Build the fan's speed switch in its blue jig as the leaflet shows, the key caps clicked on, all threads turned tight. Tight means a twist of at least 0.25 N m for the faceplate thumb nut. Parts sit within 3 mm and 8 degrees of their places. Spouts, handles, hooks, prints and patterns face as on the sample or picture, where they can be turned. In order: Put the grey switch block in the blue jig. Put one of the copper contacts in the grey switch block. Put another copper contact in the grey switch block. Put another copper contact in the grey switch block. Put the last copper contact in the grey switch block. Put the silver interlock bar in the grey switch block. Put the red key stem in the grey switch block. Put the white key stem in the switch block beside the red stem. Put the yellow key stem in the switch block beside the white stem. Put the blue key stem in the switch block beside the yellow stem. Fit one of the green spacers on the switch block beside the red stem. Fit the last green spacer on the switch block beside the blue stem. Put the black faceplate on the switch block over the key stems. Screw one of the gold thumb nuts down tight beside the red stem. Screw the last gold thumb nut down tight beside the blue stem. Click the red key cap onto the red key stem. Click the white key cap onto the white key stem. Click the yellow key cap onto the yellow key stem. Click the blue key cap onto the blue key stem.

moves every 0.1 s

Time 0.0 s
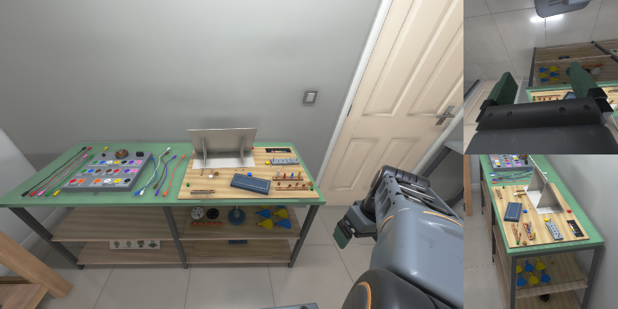C534 R583614313500600501400500492094e529545251 E495534

hold
B501500497
B504500489
B507500478
B511500466
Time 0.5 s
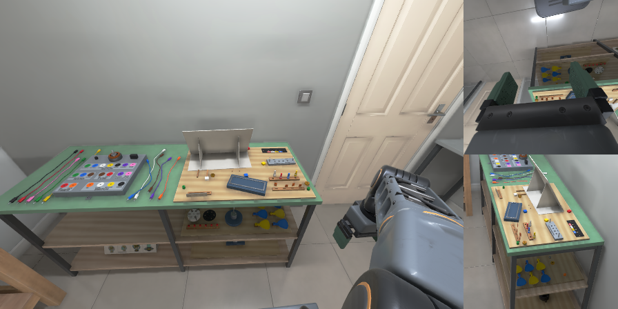C534 R583614313500600501400500492094e529545250 E495534

B514499456
R501500500 B517499447
B520499440
B522499434
B524498426
